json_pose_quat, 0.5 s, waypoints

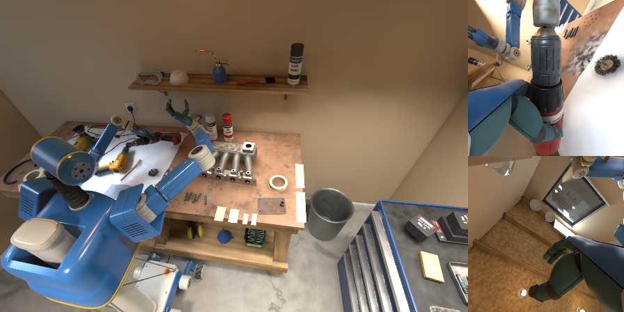R 636 -201 465, 1 -13 99, -29 95 12, 60, tips 15 9 124, 21 85 125, 4 84 125. L 685 101 140, 33 -12 -94, 8 99 -10, 54, tips 16 -13 124, 23 -80 126, 5 -84 126. Base. Camera -309 -722 1064, 69 18 -70, 19 -98 -7
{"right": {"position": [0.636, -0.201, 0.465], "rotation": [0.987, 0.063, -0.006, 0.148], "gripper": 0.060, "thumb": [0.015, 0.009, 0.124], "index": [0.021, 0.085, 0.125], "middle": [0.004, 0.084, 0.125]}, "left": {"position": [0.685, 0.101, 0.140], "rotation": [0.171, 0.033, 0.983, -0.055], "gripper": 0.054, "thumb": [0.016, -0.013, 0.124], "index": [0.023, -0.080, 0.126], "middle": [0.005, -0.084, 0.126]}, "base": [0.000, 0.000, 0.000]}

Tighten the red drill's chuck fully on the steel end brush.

{"right": {"position": [0.649, -0.265, 0.505], "rotation": [0.974, 0.219, -0.019, 0.062]}, "left": {"position": [0.689, 0.102, 0.108], "rotation": [0.174, 0.103, 0.978, -0.054], "gripper": 0.039, "thumb": [0.022, -0.069, 0.100], "index": [0.020, -0.042, 0.113], "middle": [0.005, -0.061, 0.120]}}
